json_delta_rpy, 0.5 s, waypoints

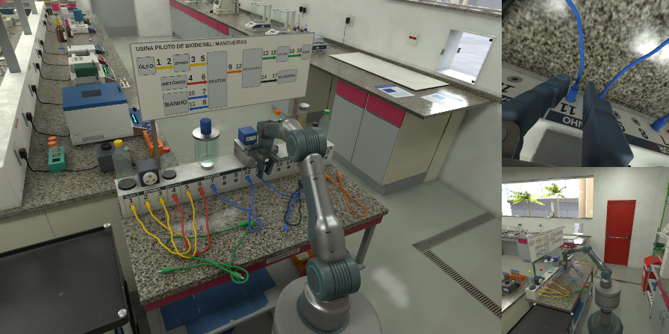R 691 -30 96, 7 2 -100, -23 97 0, 27. Base. Camera -457 469 962, 78 -30 -55, -33 -94 4

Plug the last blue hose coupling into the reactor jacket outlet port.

{"arm": {"position": {"x": -79.5, "y": 6.1, "z": 10.5}, "rotation": {"roll": 3.5, "pitch": 1.5, "yaw": 35.9}}, "base": {"forward": 0.1, "left": 0.1, "turn_left": 0.0}}
